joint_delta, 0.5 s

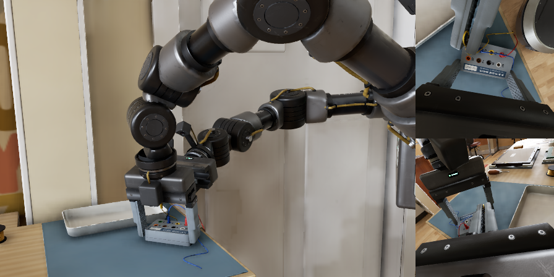R joints 88 -19 -104 58 -3 9 -86, 536 378 71, 8 96 -28, 100 -9 0, 4. L joints -41 133 23 102 -47 32 54, 501 424 22, 2 -21 -98, -100 -9 0, 90. Torso joints 451. Camera 147 992 297, 42 -89 -16, -90 -43 -2

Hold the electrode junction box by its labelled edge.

R478485490471510507488496 L500500500500500500500490
